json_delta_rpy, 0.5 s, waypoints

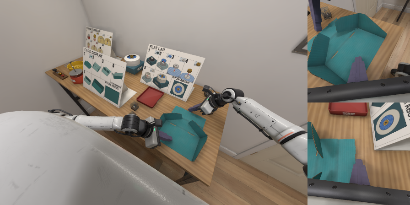R 604 24 829, 16 48 -86, 97 -24 4, 0. L 365 70 818, 39 -53 -75, -81 -59 0, 0. Base. Head 29 49. Camera 138 38 1357, 57 32 -75, 49 -87 0

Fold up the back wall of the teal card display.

{"right": {"position": {"x": -9.0, "y": 1.0, "z": 23.9}, "rotation": {"roll": 0.2, "pitch": 0.6, "yaw": 0.2}}, "left": {"position": {"x": -0.5, "y": 1.5, "z": -8.7}, "rotation": {"roll": 0.8, "pitch": 0.9, "yaw": 0.2}}, "base": {"forward": -0.2, "left": 0.0, "turn_left": 0.0}}
